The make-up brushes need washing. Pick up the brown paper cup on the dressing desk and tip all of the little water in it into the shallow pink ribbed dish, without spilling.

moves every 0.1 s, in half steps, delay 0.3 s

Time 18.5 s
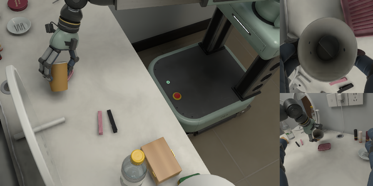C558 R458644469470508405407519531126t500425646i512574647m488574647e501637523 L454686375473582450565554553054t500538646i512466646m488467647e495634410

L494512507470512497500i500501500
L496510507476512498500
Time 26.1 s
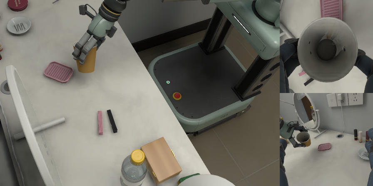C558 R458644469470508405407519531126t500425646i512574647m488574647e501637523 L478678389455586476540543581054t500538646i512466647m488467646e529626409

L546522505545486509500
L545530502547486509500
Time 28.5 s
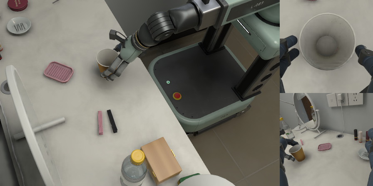C558 R458644469470508405407519531126t500425646i512574647m488574647e501637523 L496688391448584511523501597098t500559646i512443648m488443647e550636395

L522386495
L513406497
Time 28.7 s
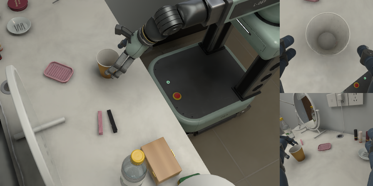C558 R458644469470508405407519531126t500425646i512574647m488574647e501637523 L500681390448584511523502597103t500561646i512440647m488440647e553631395

L507434498
L502462499
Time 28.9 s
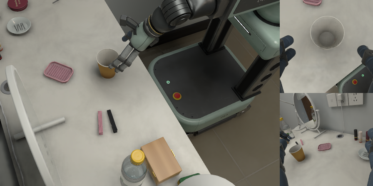C558 R458644469470508405407519531126t500425646i512574647m488574647e501637523 L503668389447584511523502597104t500561645i512440647m488440647e557619394

hold
hold
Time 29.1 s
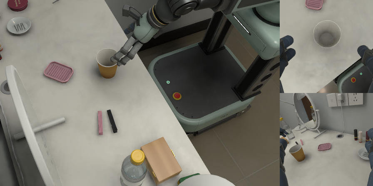C558 R458644469470508405407519531126t500425646i512574647m488574647e501637523 L504662389448584511523502597104t500561645i512440647m488440647e557614394

hold
hold
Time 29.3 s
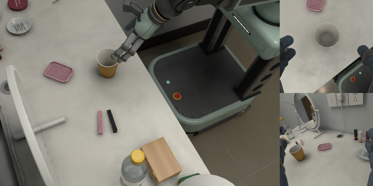C558 R458644469470508405407519531126t500425646i512574647m488574647e501637523 L504660389448584511523501597104t500561645i512440647m488440647e557613394

hold
hold
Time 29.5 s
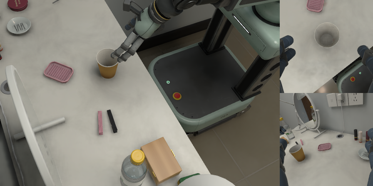C558 R458644469470508405407519531126t500425646i512574647m488574647e501637523 L504660389448584511523501597104t500561645i512440647m488440647e557613394

hold
hold
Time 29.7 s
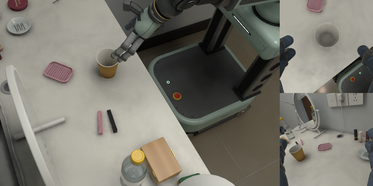C558 R458644469470508405407519531126t500425646i512574647m488574647e501637523 L504660389448584511523501597104t500561645i512440647m488440647e557613394

hold
hold
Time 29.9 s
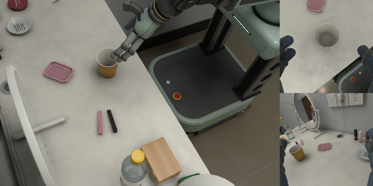C558 R458644469470508405407519531126t500425646i512574647m488574647e501637523 L504660389448584511523501597104t500561645i512440647m488440647e557613394

hold
hold
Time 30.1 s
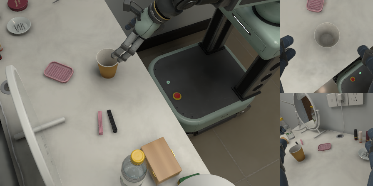C558 R458644469470508405407519531126t500425646i512574647m488574647e501637523 L504660389448584511523501597104t500561645i512440647m488440647e557613394

hold
hold
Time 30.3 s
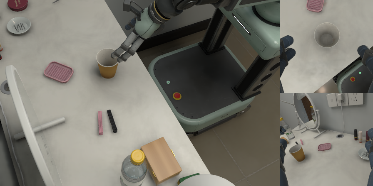C558 R458644469470508405407519531126t500425646i512574647m488574647e501637523 L504660389448584511523501597104t500561645i512440647m488440647e557613394

hold
hold
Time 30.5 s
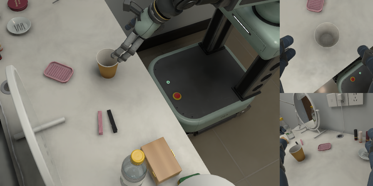C558 R458644469470508405407519531126t500425646i512574647m488574647e501637523 L504660389448584511523501597104t500561645i512440647m488440647e557613394

hold
hold
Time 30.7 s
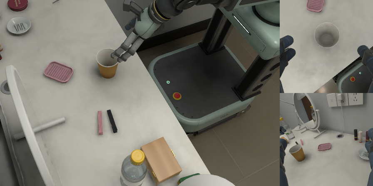C558 R458644469470508405407519531126t500425646i512574647m488574647e501637523 L504660389448584511523501597104t500561645i512440647m488440647e557613394

done
